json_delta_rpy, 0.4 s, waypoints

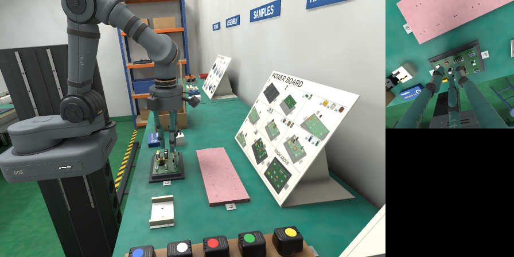R 80 411 75, -8 -5 -99, 94 34 -10, 30. Base. Camera 775 440 396, -93 7 -36, 10 99 -7

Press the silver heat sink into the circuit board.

{"arm": {"position": {"x": 3.9, "y": 2.2, "z": 0.4}, "rotation": {"roll": 0.9, "pitch": 2.9, "yaw": 0.0}}, "base": {"forward": -0.1, "left": 0.0, "turn_left": 0.0}}
